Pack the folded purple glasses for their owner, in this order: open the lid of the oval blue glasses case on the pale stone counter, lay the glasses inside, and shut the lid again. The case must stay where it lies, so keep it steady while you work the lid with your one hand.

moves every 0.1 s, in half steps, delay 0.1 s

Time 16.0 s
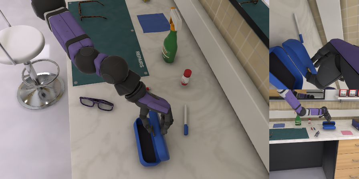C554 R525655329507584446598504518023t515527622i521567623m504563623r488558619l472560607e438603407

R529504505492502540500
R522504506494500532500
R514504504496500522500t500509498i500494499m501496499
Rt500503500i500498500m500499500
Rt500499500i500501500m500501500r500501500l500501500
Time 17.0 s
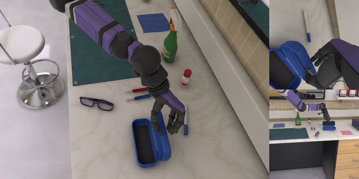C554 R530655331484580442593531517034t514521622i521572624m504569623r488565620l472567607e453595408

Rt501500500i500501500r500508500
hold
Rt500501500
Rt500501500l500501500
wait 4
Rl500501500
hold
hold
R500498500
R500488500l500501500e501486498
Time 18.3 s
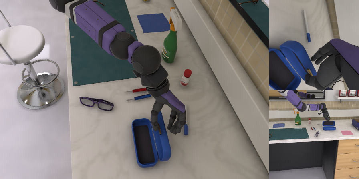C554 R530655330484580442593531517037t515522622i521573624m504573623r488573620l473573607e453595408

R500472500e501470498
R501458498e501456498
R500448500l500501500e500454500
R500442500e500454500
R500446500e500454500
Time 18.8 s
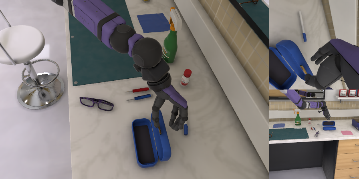C554 R530646330484580442594531517036t515522622i521573624m504573623r488573620l473575607e453586408

R500452500e500454500
R500456500e500454500
R500456500e500454500
R500456500e500454500
R500456500e500454500
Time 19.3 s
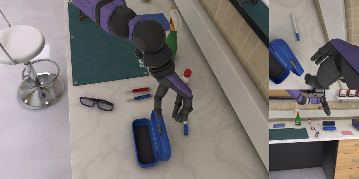C554 R530633330484580442594531517036t515522622i521573624m504573623r488573620l473575607e453574408

R500456500e500454500
R500454500e500454500
R500460500e500454500
R500472500e503456499
R499488502
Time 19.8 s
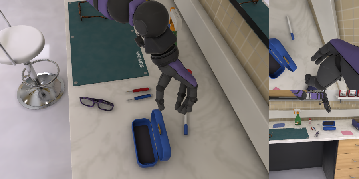C554 R530623330484580442594531517036t515522622i521573624m504573623r488573620l473575607e453562408

hold
R499500502
hold
hold
hold
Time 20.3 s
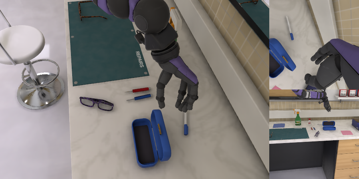C554 R530622331484580442593531517036t515522622i521573624m504573623r488573620l473575607e453562408

R476512513503494499500t500496500i500504500m500504500r500505500l500504499
R446528530504488495500
R412550547507482494500t500496500
R401556555508476493500l500500501
R392560560511474492500
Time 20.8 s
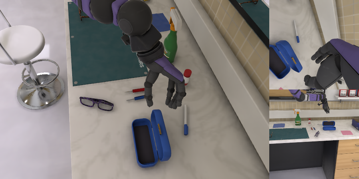C554 R519628337492582443592528526044t515518622i521577624m504577623r488578620l473579607e438573414

R390562561511474492500
R390560561511476492500l500501500
R390562561511474492500
R388562560511474492500
R390562561511474492500
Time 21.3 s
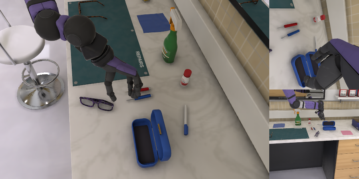C554 R492643352510586450585519548045t515518622i521577624m504577623r488578620l473579607e419582423

R392560560512476493500
R398558558512476493500
R408550549510478494500
R421544545507482494500
R441534532504488497500
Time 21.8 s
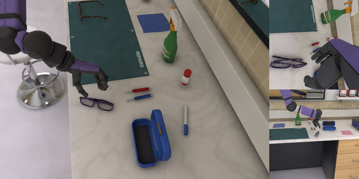C554 R469656366524588460576509565045t515518622i521577624m504577623r488578620l473579607e410584426

R458526524503492499500
R479514512
R491504505
hold
hold
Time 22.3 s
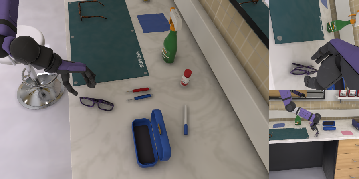C554 R460661371528589463572507570045t515518622i521577624m504577623r488578620l473579607e407584427

hold
R503518493500490500500t500501500i500504500
R508534488501480498500t500503500i500500499m500498500r500498500l500498500
R511546481501476498500i500507499m500498499
R511546485502478501500t501508499i500502500m500496499r500498500
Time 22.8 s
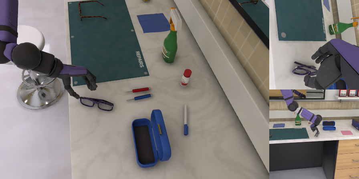C554 R462667369532589467564506577043t515520622i521580623m504576623r488577620l473578607e408581418

R511540490502486501500t500501500i500497500m500499500
R508526493500492500500t500499500i500495500
R503514499500496500500i500499500m500501500
Ri501500500
Ri500497500l500498501
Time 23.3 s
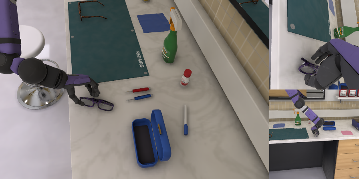C554 R463673368534589470557506582041t515521622i521579623m504575623r488576620l473577607e410576408

Rt500504500i500498500m500496500r500495500l500490501
Rt500505500i500495500m500495500l500489501
Ri500493500m500495500r500495500l500494500
Rt500504500i500493500m500495500r500495500l500498500
Rt500504500i500493500m500495500r500495500l500498500
